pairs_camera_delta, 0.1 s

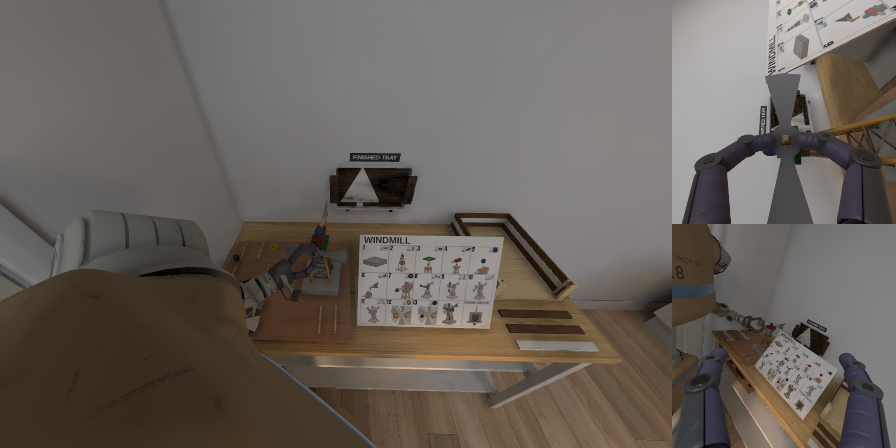R 447 221 152, -63 -45 63, 73 -63 27, 126, tips 0 -74 146, 0 74 147. L -56 85 651, 75 -42 52, -1 76 65, 19, tips 0 20 131, 0 -16 131. Base. Head 48 41. Camera 724, 0 -76 -66

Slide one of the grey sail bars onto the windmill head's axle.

R: rotation rx=-0.1 ry=+0.0 rz=+0.0 | L: position x=+0 y=-3 z=+3 grip=-14 thumb thumb_x=+0 thumb_y=-7 thumb_z=-4 index index_x=+0 index_y=+10 index_z=-5 | base forward=+0 left=+0 turn_left=+0.0
